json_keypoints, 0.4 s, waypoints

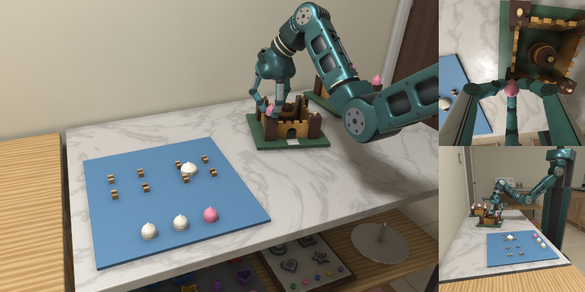R 504 -316 104, 1 -1 -100, -100 -7 -1, 23, tips 0 -20 152, 17 10 152, -17 10 152. Base. Camera 283 528 514, 34 -78 -52, -92 -40 0
{"arm": {"points": [502.2, -315.4, 223.8, 524.9, -314.8, 104.1, 482.4, -317.9, 103.6], "thumb": [0.0, -19.6, 152.2], "index": [16.7, 9.6, 152.4], "middle": [-17.2, 9.9, 152.2]}, "base": [0.0, 0.0, 0.000]}

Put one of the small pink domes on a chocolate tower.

{"arm": {"points": [502.3, -315.4, 215.6, 517.7, -315.4, 95.8, 490.0, -317.4, 95.4], "thumb": [0.0, -13.2, 149.4], "index": [8.8, 5.5, 148.6], "middle": [-9.1, 4.9, 148.6]}}
